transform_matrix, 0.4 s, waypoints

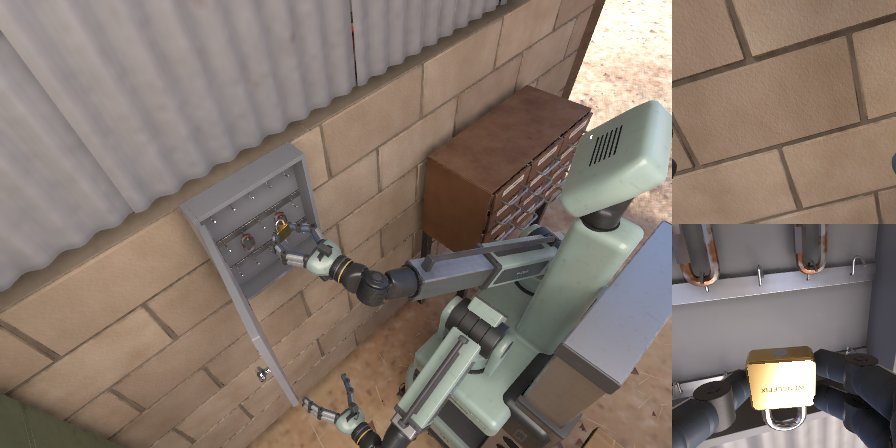R 440 442 1294, 96 23 13, -24 97 2, 34, tips 0 -27 145, 12 24 146, -12 24 146. L 276 539 763, 100 -1 -7, -3 -94 -33, 126, tips 0 75 145, 12 -74 147, -12 -74 147. Camera -136 674 1992, 55 -36 -75, -65 -75 -11
right matrix: 0.121 -0.239 0.963 0.440 0.050 0.971 0.234 0.442 -0.991 0.020 0.130 1.294; gripper: 0.034; thumb: 0.000 -0.027 0.145; index: 0.012 0.024 0.146; middle: -0.012 0.024 0.146
left matrix: 0.061 -0.032 0.998 0.276 -0.330 -0.944 -0.010 0.539 0.942 -0.329 -0.069 0.763; gripper: 0.126; thumb: 0.000 0.075 0.145; index: 0.012 -0.074 0.147; middle: -0.012 -0.074 0.147

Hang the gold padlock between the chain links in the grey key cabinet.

right matrix: 0.126 -0.235 0.964 0.442 0.051 0.972 0.230 0.442 -0.991 0.020 0.134 1.245; gripper: 0.019; thumb: 0.000 -0.002 0.136; index: 0.012 0.002 0.138; middle: -0.012 0.004 0.139
left matrix: 0.062 -0.032 0.998 0.276 -0.332 -0.943 -0.010 0.539 0.941 -0.330 -0.069 0.715
